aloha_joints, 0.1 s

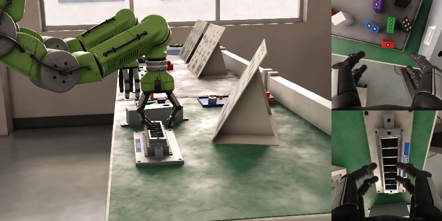R joints -16 -37 81 65 127 139 -18, 413 -104 76, 1 0 -100, -94 34 -1, 42, tips 18 -29 146, 18 29 146, -18 29 146, -18 -29 146. L joints 15 -19 72 59 59 -147 126, 462 300 87, -2 0 -100, -14 -99 0, 100, tips 18 59 147, 18 -57 147, -18 -57 147, -18 57 147. Torso joints 707. Base. Camera -33 -1210 412, 38 89 -24, 92 -40 -3
[0.260, -0.339, 1.262, 1.022, 1.031, -2.561, 2.202, 0.80, 0.018, 0.059, 0.147, 0.018, -0.057, 0.147, -0.018, -0.057, 0.147, -0.018, 0.057, 0.147, -0.276, -0.644, 1.408, 1.142, 2.208, 2.428, -0.307, 0.33, 0.018, -0.029, 0.146, 0.018, 0.029, 0.146, -0.018, 0.029, 0.146, -0.018, -0.029, 0.146, 0.707, 0.000, 0.000, 0.000]

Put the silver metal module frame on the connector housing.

[0.245, -0.293, 1.175, 1.045, 0.973, -2.486, 2.130, 0.68, 0.018, 0.054, 0.147, 0.018, -0.046, 0.147, -0.018, -0.046, 0.147, -0.018, 0.046, 0.147, -0.201, -0.500, 1.389, 1.029, 2.187, 2.456, -0.289, 0.38, 0.018, -0.033, 0.146, 0.018, 0.033, 0.146, -0.018, 0.033, 0.146, -0.018, -0.034, 0.146, 0.707, 0.000, 0.000, 0.000]
